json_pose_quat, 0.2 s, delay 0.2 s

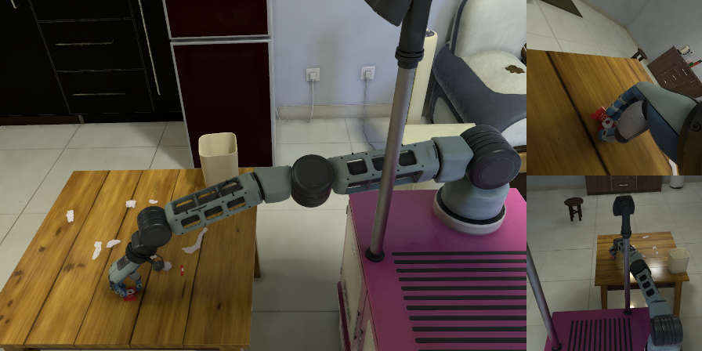R 23 888 573, 2 4 -100, -44 90 3, 23, tips 12 12 105, 17 48 106, 3 48 105, -11 45 103, -23 48 92. Camera -687 468 1517, 78 5 -62, 2 -100 -4
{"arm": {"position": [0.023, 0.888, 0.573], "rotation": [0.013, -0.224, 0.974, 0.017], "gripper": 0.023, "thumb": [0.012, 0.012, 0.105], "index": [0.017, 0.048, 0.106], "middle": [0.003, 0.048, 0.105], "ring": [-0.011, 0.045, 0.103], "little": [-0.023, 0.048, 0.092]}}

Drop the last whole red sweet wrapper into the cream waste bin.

{"arm": {"position": [0.022, 0.889, 0.568], "rotation": [0.012, -0.224, 0.974, 0.021], "gripper": 0.000, "thumb": [0.013, 0.028, 0.104], "index": [0.017, 0.039, 0.104], "middle": [0.003, 0.039, 0.105], "ring": [-0.011, 0.039, 0.102], "little": [-0.024, 0.040, 0.092]}}
